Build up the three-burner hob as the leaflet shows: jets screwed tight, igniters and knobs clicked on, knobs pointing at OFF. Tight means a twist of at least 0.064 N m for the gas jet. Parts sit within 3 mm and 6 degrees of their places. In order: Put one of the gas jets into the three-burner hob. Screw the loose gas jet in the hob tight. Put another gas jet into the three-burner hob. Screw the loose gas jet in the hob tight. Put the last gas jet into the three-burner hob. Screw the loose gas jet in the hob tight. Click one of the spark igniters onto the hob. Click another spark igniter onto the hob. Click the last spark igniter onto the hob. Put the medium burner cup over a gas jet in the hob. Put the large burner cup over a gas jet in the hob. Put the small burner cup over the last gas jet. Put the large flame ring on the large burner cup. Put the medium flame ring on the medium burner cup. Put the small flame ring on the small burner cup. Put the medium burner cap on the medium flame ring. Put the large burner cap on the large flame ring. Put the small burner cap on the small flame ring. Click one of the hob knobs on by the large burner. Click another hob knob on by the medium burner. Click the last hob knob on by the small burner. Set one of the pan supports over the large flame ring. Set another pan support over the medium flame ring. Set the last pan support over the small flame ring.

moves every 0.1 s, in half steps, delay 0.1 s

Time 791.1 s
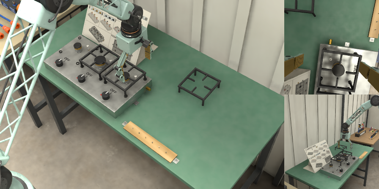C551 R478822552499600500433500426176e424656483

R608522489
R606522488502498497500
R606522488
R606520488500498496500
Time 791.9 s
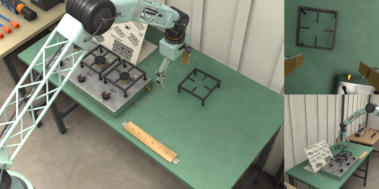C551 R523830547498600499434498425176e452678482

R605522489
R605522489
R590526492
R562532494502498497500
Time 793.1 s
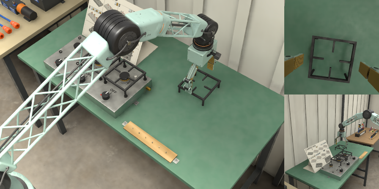C551 R552839544500600500436500423176e470700480

R500538500
R500528500
R500516500
hold
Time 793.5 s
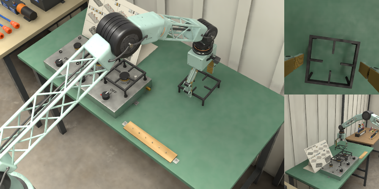C551 R552846544500600500436500423176e471703481

hold
R500498500500500500460
R500500500500500500460
R500500500500500500460
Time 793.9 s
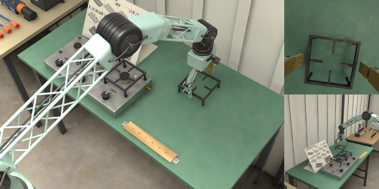C551 R552846544500600500436500423176e471704481

hold
R500500500500500500460
R500500500500500500460
R500500500500500500490
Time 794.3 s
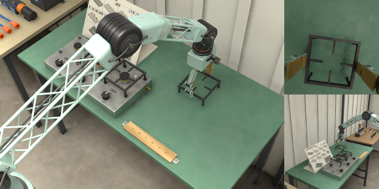C551 R552846544500600500436500423151e471704481

R500500500500500500490
R500500500500500500490
hold
hold
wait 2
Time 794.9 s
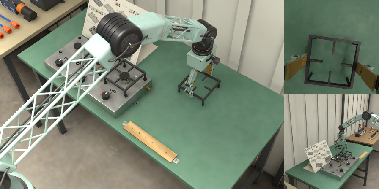C551 R552846544500600500436500423150e471704481

hold
hold
hold
R500470500
R496438502
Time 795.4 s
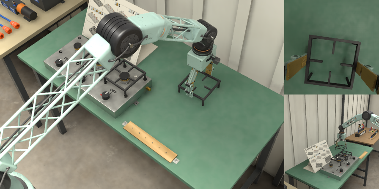C551 R552846544500600500436500423150e471704481

R484406507
R470398514
R449404523
R430420530
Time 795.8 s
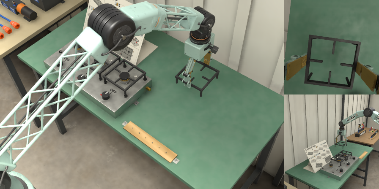C551 R547827546501600501436501423150e466693479

R416446538
R404464542
R400480544499502502500
R399488546
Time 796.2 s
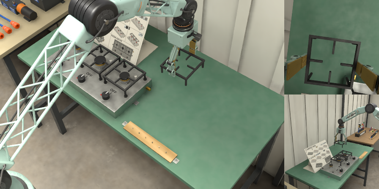C551 R529817555501600500435501424150e453679482

R399490546
R398490543
R400490544500500504500
R400492544
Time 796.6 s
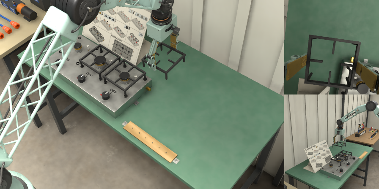C551 R507816564502600500435501424150e440672487

R399492546
R397490545501500503500
R400490544
R400492544
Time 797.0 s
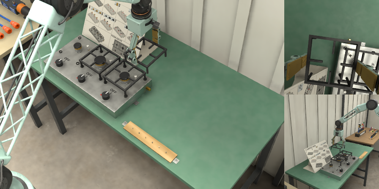C551 R485814574501600500434501425150e428667492

R400492544499502502500
R400490544
R399490546
R397492545
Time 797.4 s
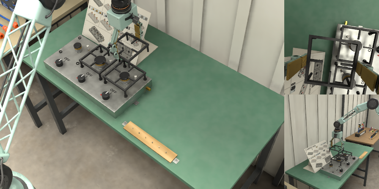C551 R463813583502600500433501425150e416664497

R397492545
R400492544501500503500
R400490544
R400492544
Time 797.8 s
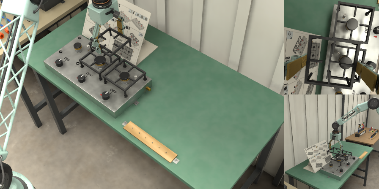C551 R441812593501600499433500426150e403663502

R400492544501502503500
R400492544
R401494543
R404498542
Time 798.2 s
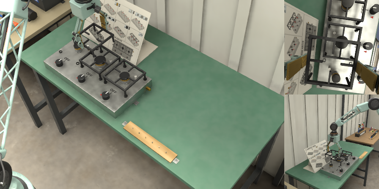C551 R420811603501600499432500426150e391663507

R413510538
R425524534
R444540527
R460548520
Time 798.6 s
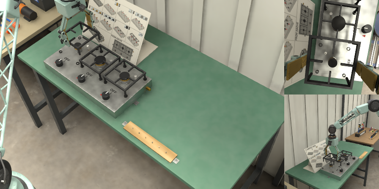C551 R402815610501600499432500426150e381666513

R474554512
R485552505
R493544503
R497536501502502501500
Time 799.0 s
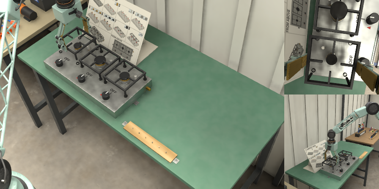C551 R397827613500600499433499426150e378673519

R500518500
hold
hold
hold
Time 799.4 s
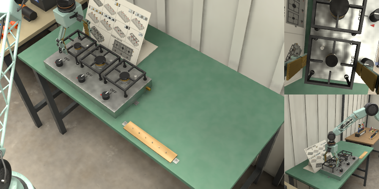C551 R396830613500600500432500427150e379675520

R500504500
R500508500501498498500
R500510500
R499506497
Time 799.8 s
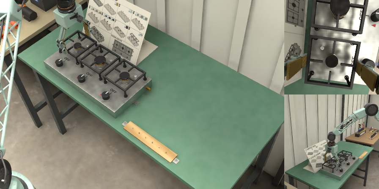C551 R397832613500600500433500426150e379676521

hold
hold
hold
hold
R500502500500500500510
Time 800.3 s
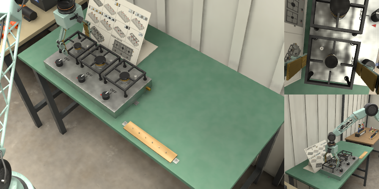C551 R396833613500600500433500426150e379676521

hold
R500502500
hold
R500484500
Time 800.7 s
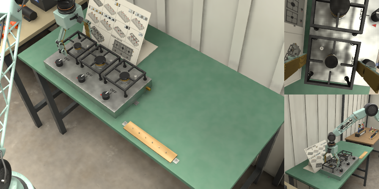C551 R396833613500600500433500426161e379676521

R500456500
R496432483500500500515
R491422457
R485424432500500500500
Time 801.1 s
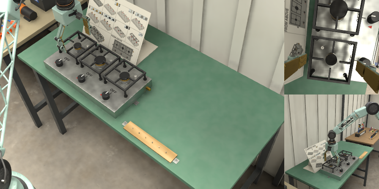C551 R396825612500600500433500426161e378671517

R483430417
R482438411
R480440410
R481446420
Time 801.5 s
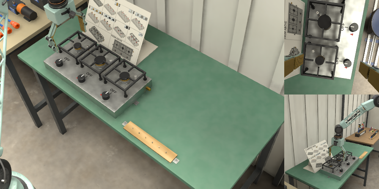C551 R393810595501600502433502426176e375653502

R485458437
R492474460
hold
hold
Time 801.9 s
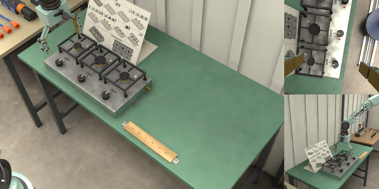C551 R390800581501600502433502426176e372641489

hold
R499500497
hold
R500500500
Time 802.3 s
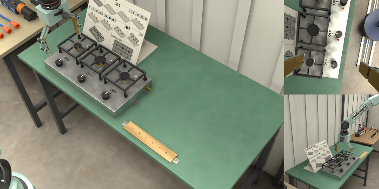C551 R390800581500600500433500426176e372642490

hold
hold
hold
hold
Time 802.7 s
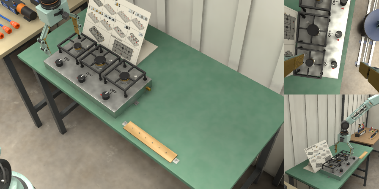C551 R390800581500600500433500426176e372642490

hold
hold
hold
hold
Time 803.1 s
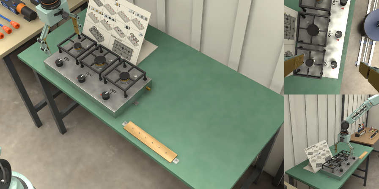C551 R390800581500600500433500426176e372642490

done
